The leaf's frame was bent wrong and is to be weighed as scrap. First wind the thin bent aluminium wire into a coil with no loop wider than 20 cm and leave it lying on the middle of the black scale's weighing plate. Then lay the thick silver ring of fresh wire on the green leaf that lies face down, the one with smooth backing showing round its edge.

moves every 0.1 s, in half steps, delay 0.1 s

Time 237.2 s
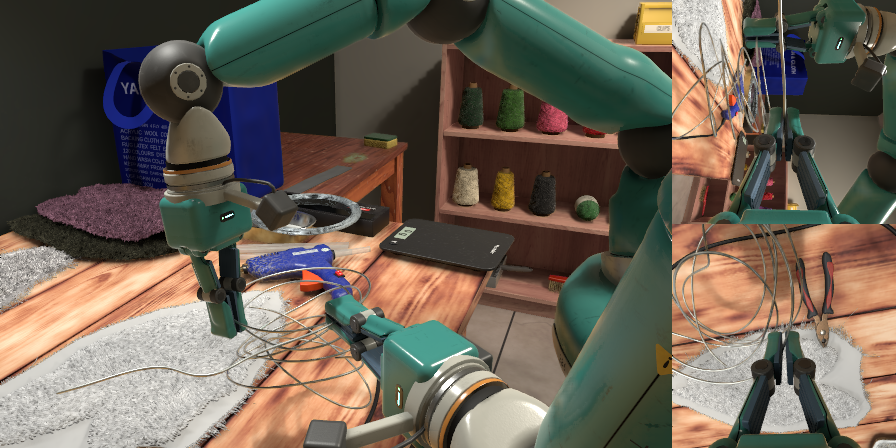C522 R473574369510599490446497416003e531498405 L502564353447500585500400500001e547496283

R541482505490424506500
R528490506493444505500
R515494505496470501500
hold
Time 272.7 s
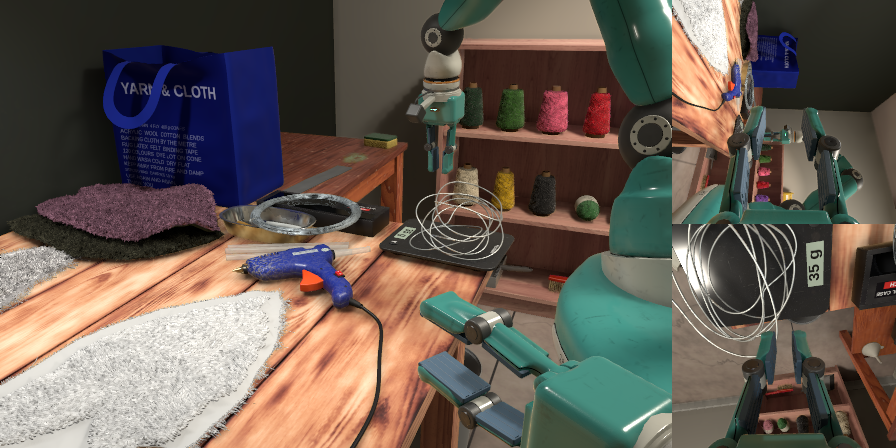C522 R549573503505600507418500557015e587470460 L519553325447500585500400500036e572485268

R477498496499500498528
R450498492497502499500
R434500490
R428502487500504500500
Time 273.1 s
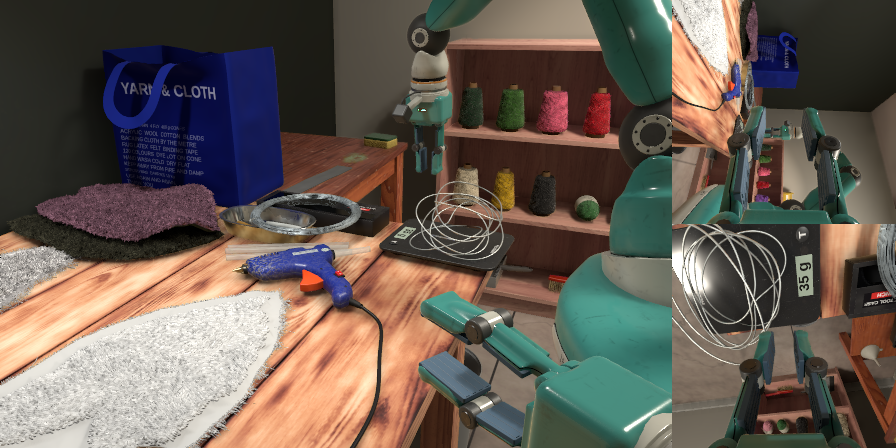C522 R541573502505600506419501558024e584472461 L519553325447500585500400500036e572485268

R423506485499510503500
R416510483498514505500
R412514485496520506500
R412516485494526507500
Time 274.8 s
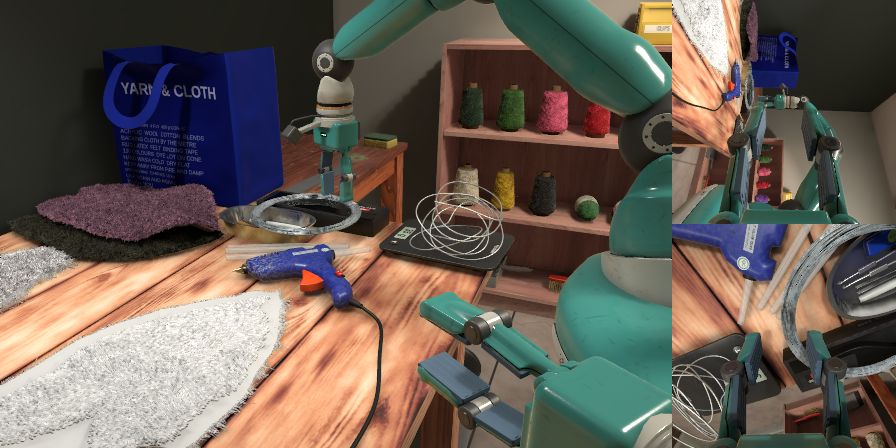C522 R499584494500600500438500578043e556491466 L519553325447500585500400500036e572485268

R500556504
R501548502
R501542502
R501538502
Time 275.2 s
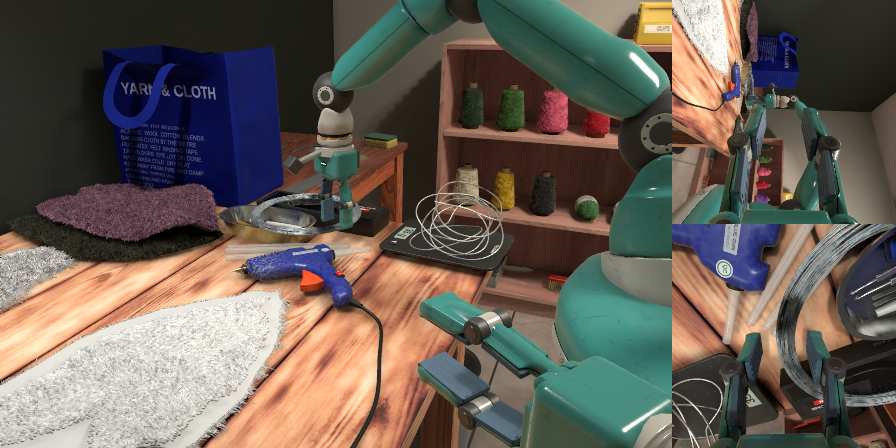C522 R499597495500600500438500578043e553498469 L519553325447500585500400500036e572485268

R501530502
R500516500
hold
hold
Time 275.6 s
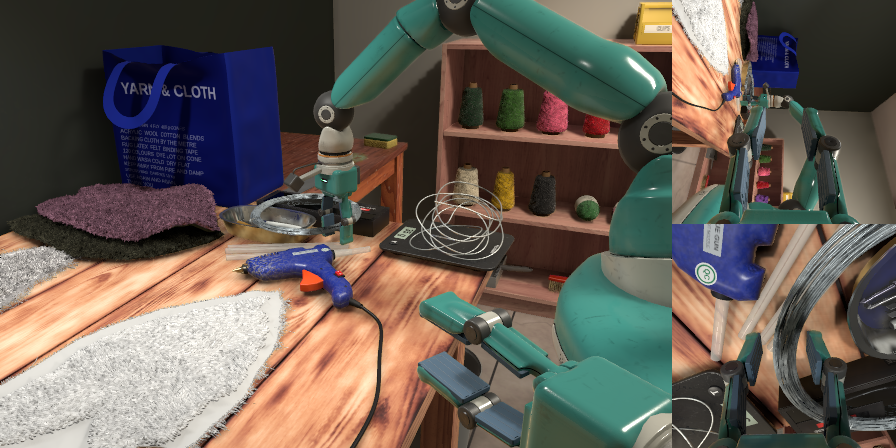C522 R499604495500600500438500578043e551502470 L519553325447500585500400500036e572485268

R502496499500500500460
R502496499500500500460
R500498500500500500460
R500498500
R500498500500500500466
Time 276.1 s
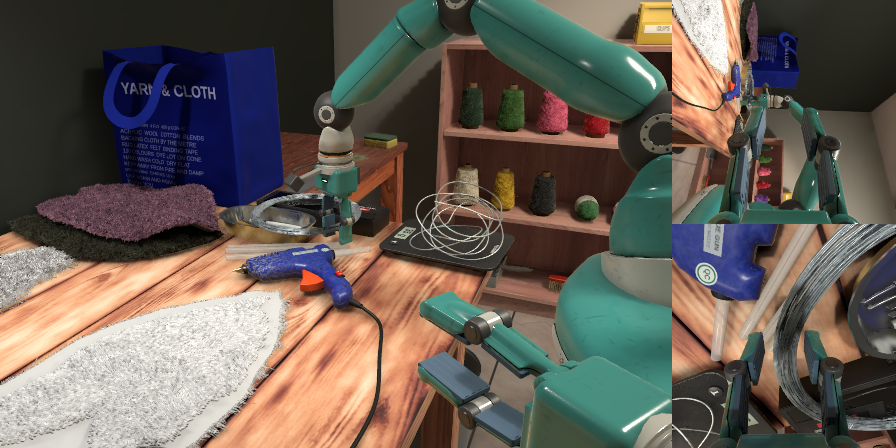C522 R499604495500600500438500578039e551502470 L519553325447500585500400500036e572485268

hold
R502496499
hold
hold
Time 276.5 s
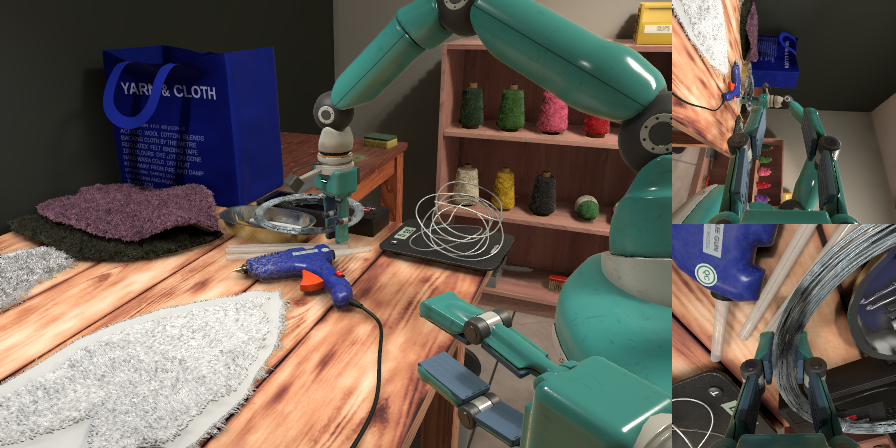C522 R499604495500600500438500578018e551502470 L519553325447500585500400500036e572485268

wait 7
R499476503509500507500
R496456506518500514500
R495444509524500518500
R497444508525498520500
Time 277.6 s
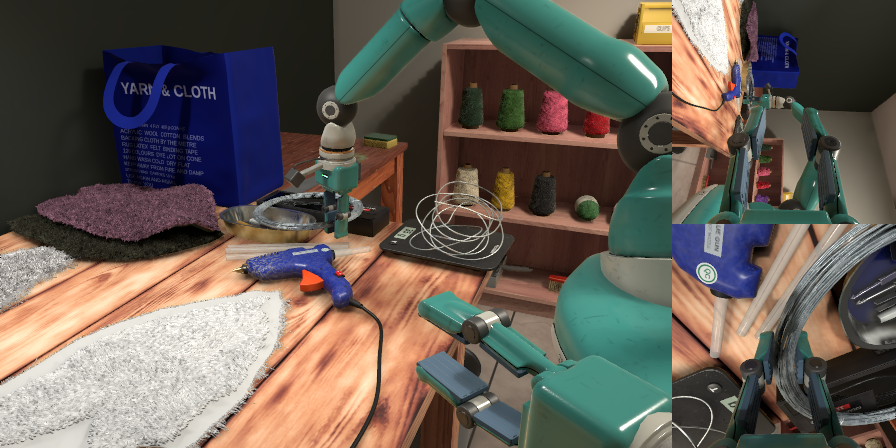C522 R498600496495600506438492578018e553497469 L518553325447500585500400500036e572485268

R494444511525498520500
R490446513525500520500
R489444515525500520500
R486442518526500522500
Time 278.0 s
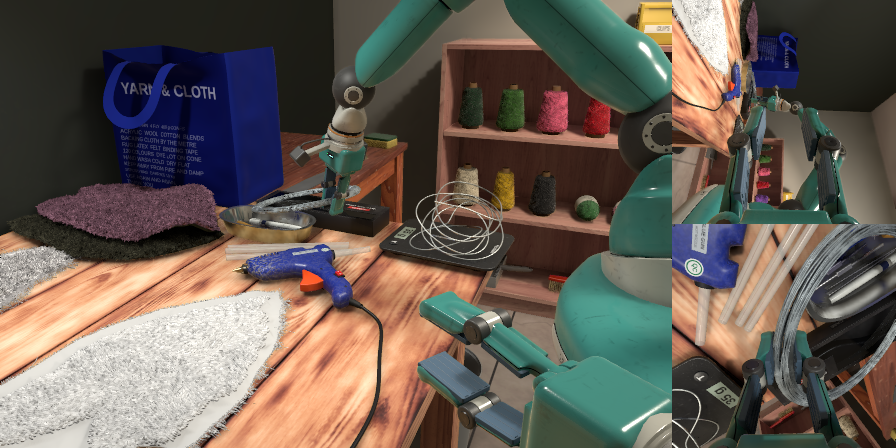C522 R497590498482596523440471574016e560487465 L519553325447500585500400500036e572485268

R483440522528500523500
R483442524528500523500
R480444525528500523500
R478444526526500522500
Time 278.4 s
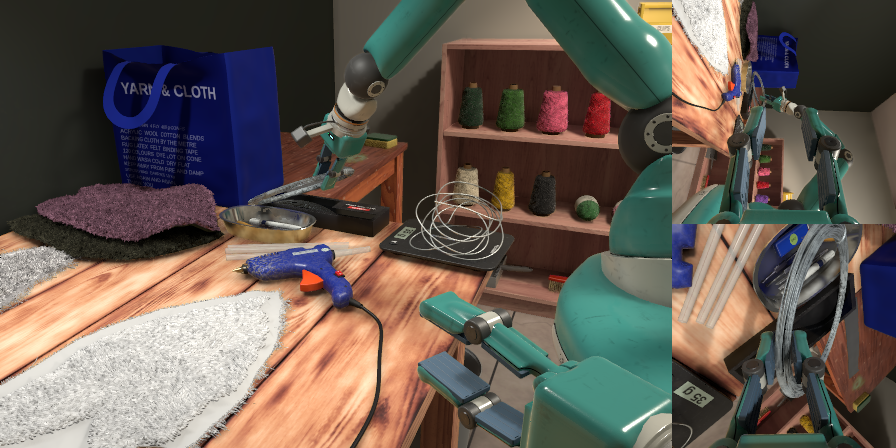C522 R493577503465583543448445565015e565481462 L519553325447500585500400500036e572485268

R482440524523500519500
R486436520518500514500
R490430513512500508500
R495424509507500506500
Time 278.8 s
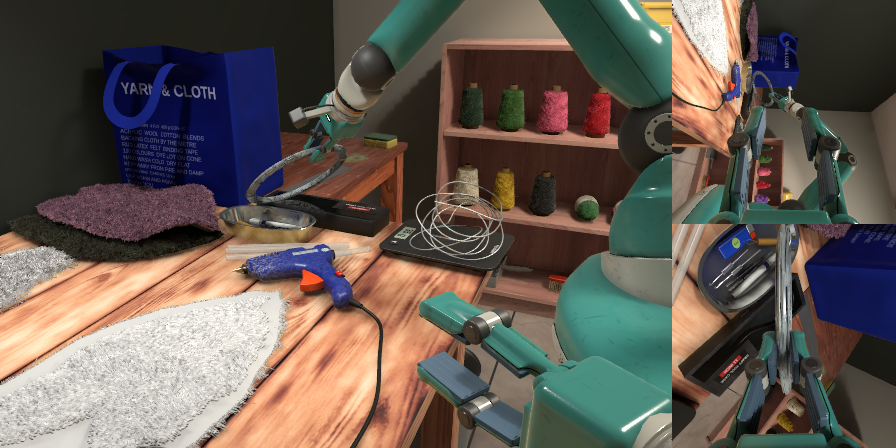C522 R489565508455569556456428554012e568477460 L519553325447500585500400500036e572485268

R498416505
R502418499
R502446499
R500478500
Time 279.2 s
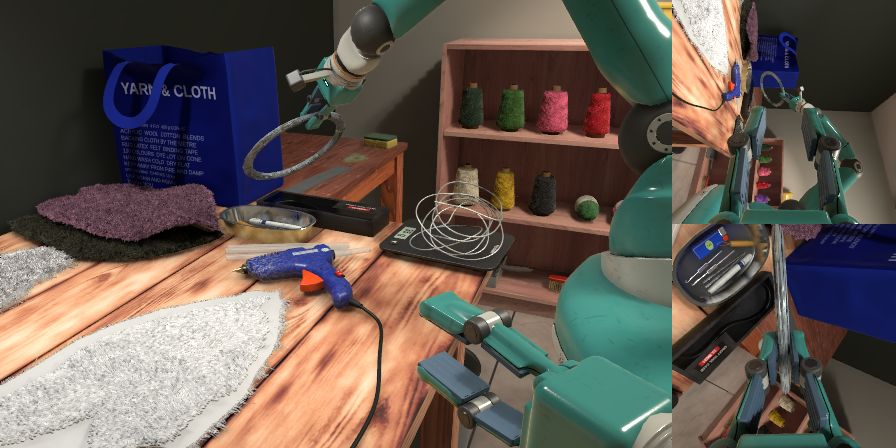C522 R489549509454568557458426553011e574472456 L519553325447500585500400500036e572485268

hold
hold
R486494465503496501500
R472496429504492500500
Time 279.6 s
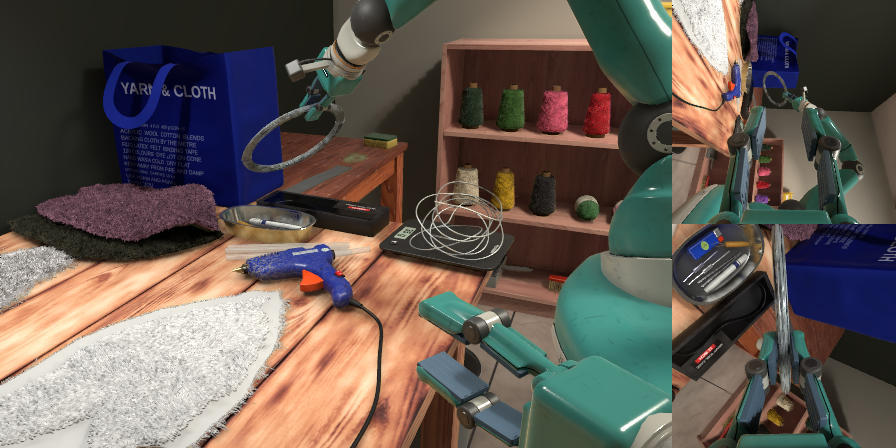C522 R488547509453567557458426552011e575472456 L518553325447500585500400500036e572485268

R466498412503488501500
R468496412501486502500
R470496413500486500500
R468496414500488500500
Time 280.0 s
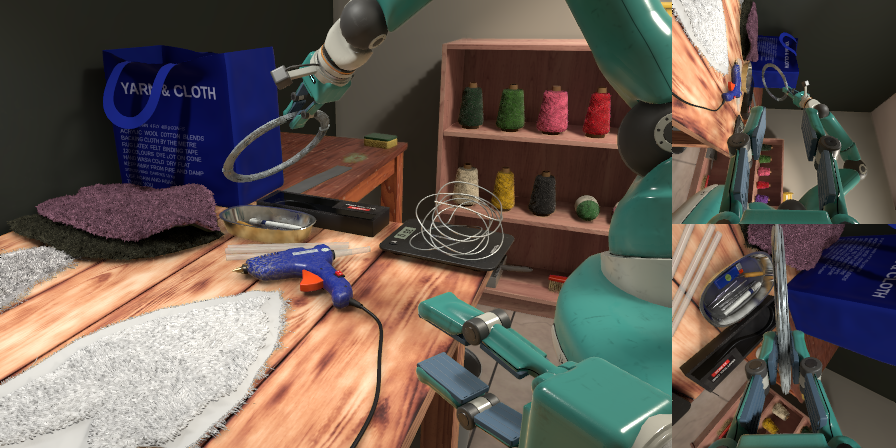C522 R481547491449567554454426548011e572471452 L518553325447500585500400500036e572485268

R468496414501488502500
R468496414501486502500
R471496415501486502500
R468496414500488500500
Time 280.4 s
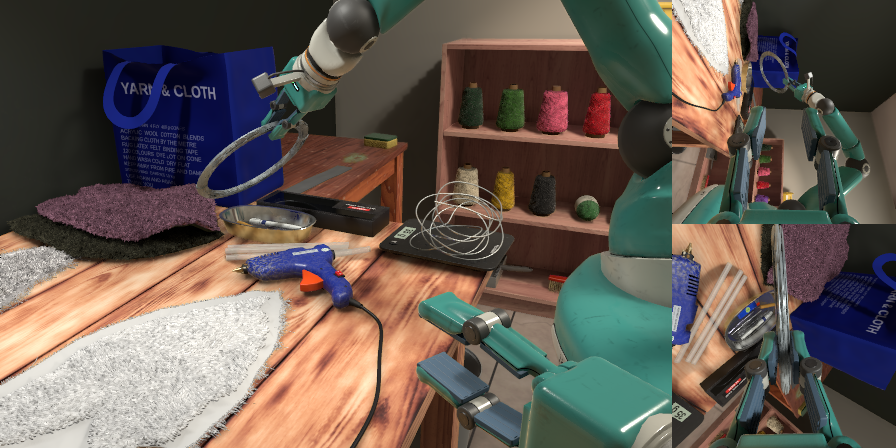C522 R474547472445568549449426544011e568471447 L518553325447500585500400500036e572485268

R468496414502488499500
R468496414501486502500
R469496415501486502500
R469496415501486502500
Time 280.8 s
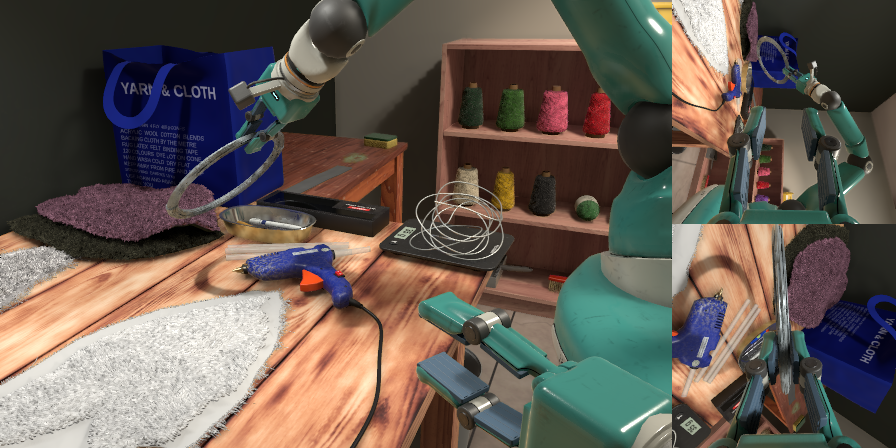C522 R468548455442568544444427540011e562472442 L518553325447500585500400500036e572485268

R468496414501488502500
R470494413501488502500
R470496413501486502500
R471496415501486502500
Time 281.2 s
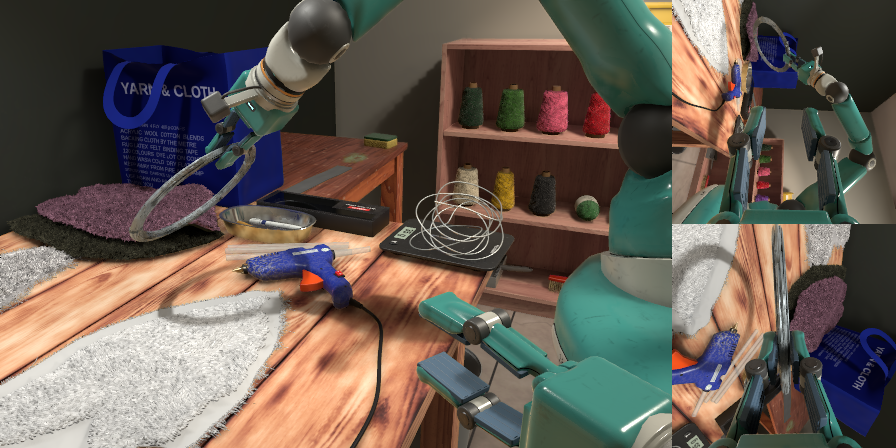C522 R460548434438569537440427534011e555473434 L518553325447500585500400500036e572485268

R469496415500488500500
R468496414500488500500
R468494414501486502500
R471494415501486502500
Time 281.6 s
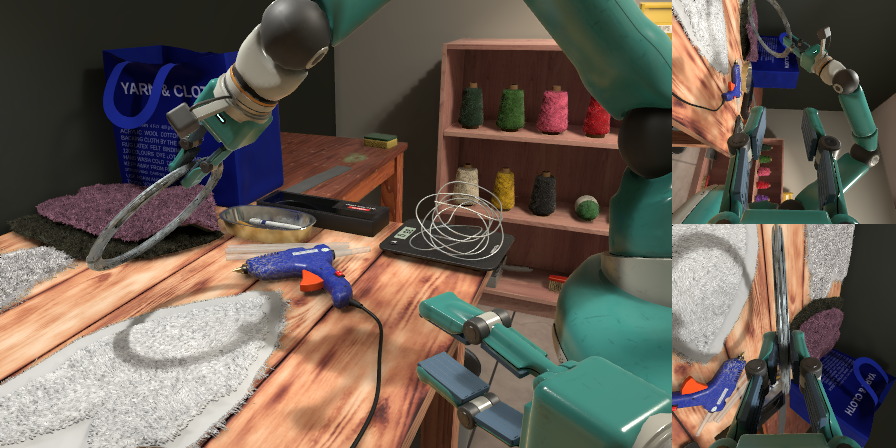C522 R453549415436570531436429528011e549477425 L518553325447500585500400500036e572485268

R471494415501488502500
R470496413501488502500
R469496415499486503500
R471498421499486503500
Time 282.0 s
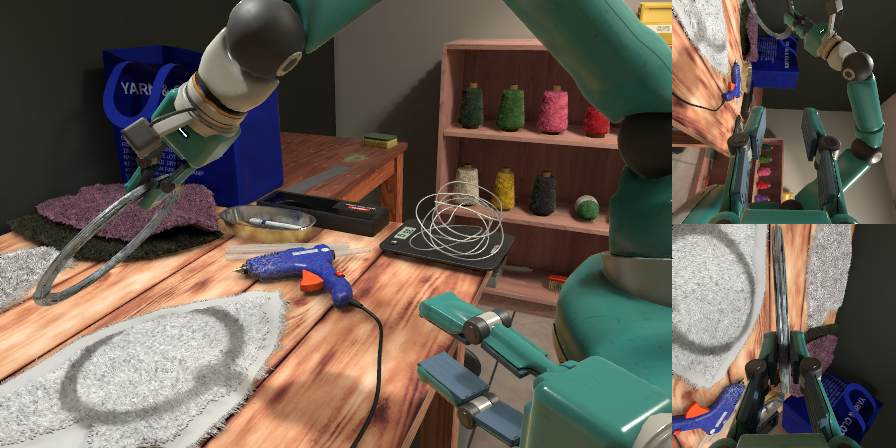C522 R446549395434571525433429522011e543482414 L519553325447500585500400500036e572485268

R478502438501490504500
R485508461501492504500
R494518491501494502500
R503526518
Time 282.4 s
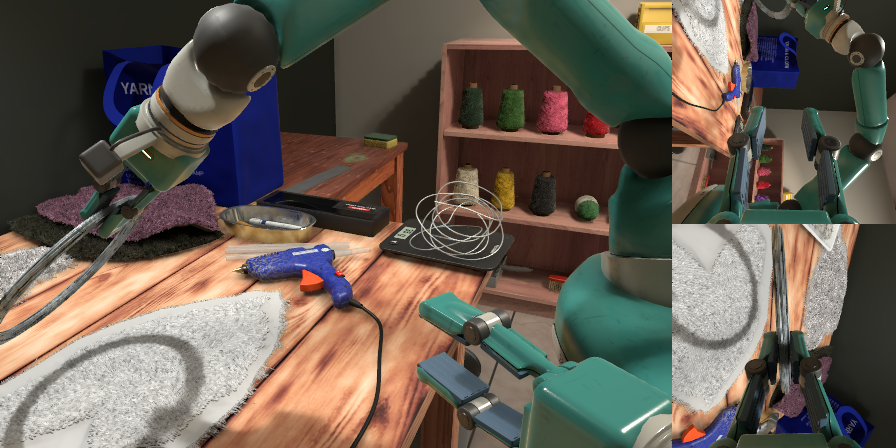C522 R440551381432570519432429517011e538487407 L518553325447500585500400500036e572485268

R508532538
R513534549501500502500
R515536550
R514536542501500502500
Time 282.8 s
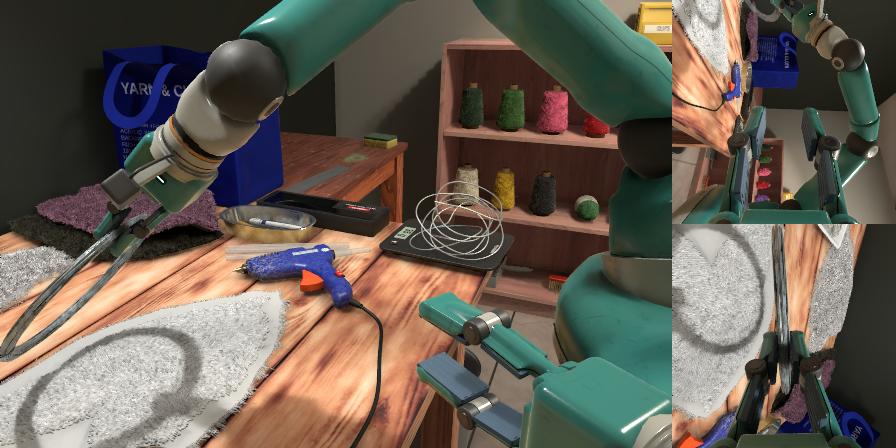C522 R441559388431570517431429516011e538488411 L518553325447500585500400500036e572485268

R510532531
R506528521
R504528511
R504524505
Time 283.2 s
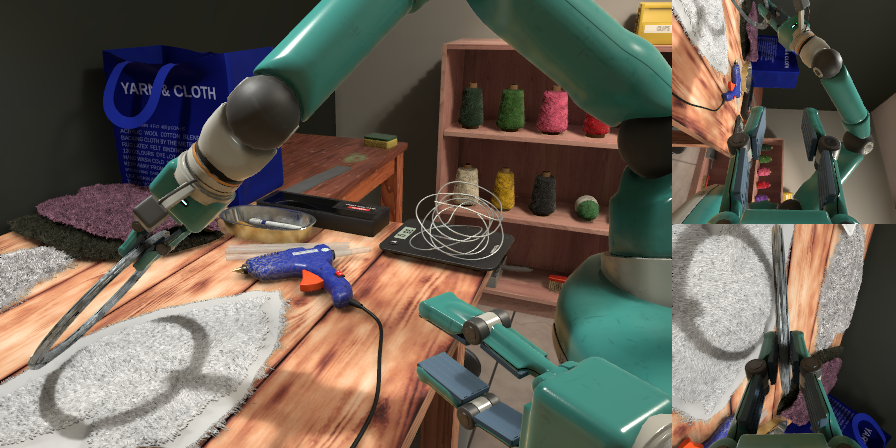C522 R443567396431570517431429516011e537489416 L518553325447500585500400500036e572485268

R503512501
hold
hold
hold
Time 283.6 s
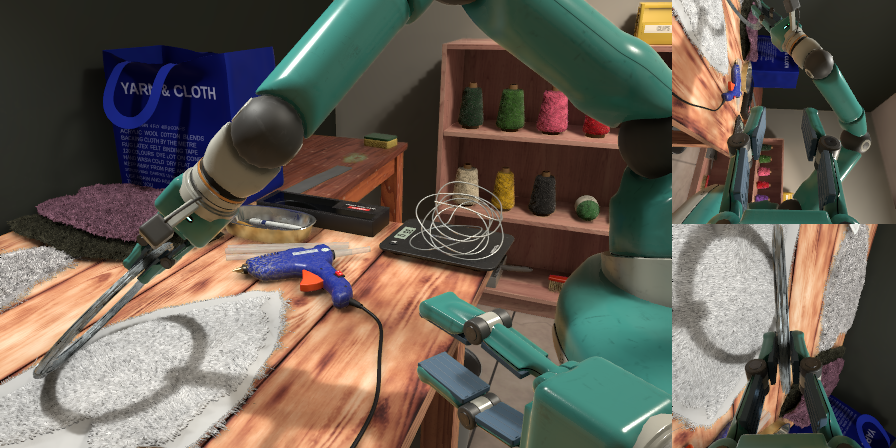C522 R443571396431570517432428516011e535490416 L519553325447500585500400500036e572485268

R517510493499500496513
R532522489495500493500
R536530488497500493500
R533532491498500494500
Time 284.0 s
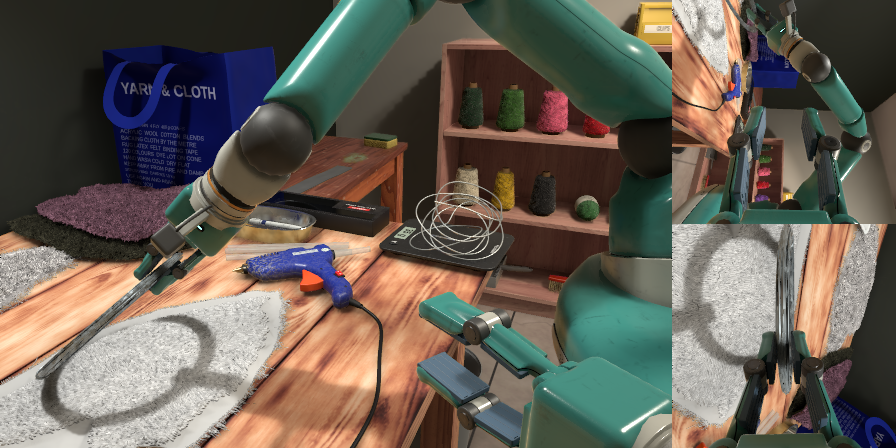C522 R447575395433572516430431517018e536490416 L519553325447500585500400500036e572485268

R531536492497500493500
R532538494498500490500
R530538495497500488500
R528540494497500486500
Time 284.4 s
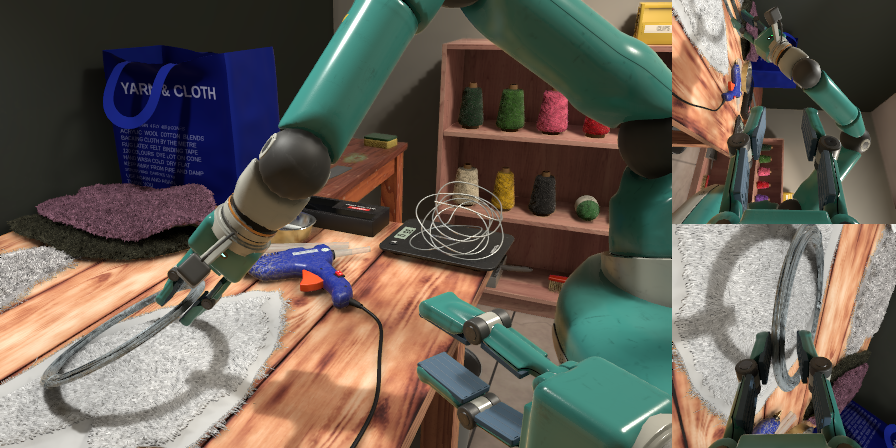C522 R453583393437576515426435518025e535491415 L519553325447500585500400500036e572485268

R526542494496500484500
R522540496495500483500
R517534495495498483500
R514532497497498482500
